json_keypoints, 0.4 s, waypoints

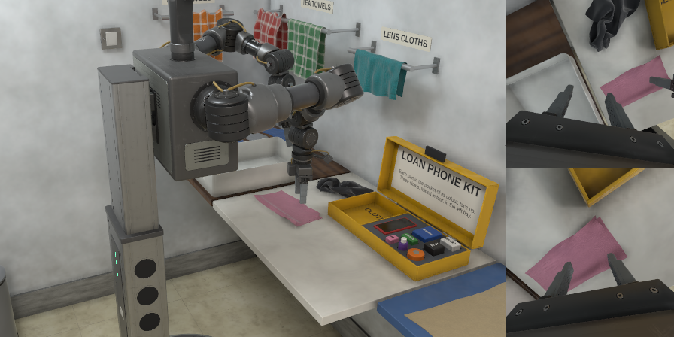R 445 24 853, 0 0 -100, -30 -96 0, 64. L 522 243 962, 15 -10 -98, -58 -82 -1, 60. Base. Camera -403 -1389 1648, 39 83 -39, 90 -43 1
{"right": {"points": [444.5, 24.2, 972.6, 457.2, 64.5, 852.7, 432.4, -15.8, 852.5]}, "left": {"points": [504.0, 254.8, 1080.1, 499.1, 210.9, 961.6, 545.2, 275.8, 962.4]}, "base": [0.0, 0.0, 0.000]}

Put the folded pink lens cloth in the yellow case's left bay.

{"right": {"points": [430.6, 80.5, 944.3, 425.8, 122.6, 824.5, 434.5, 39.1, 824.2]}, "left": {"points": [575.8, 263.5, 1097.7, 600.0, 219.1, 981.8, 612.5, 297.6, 981.6]}}
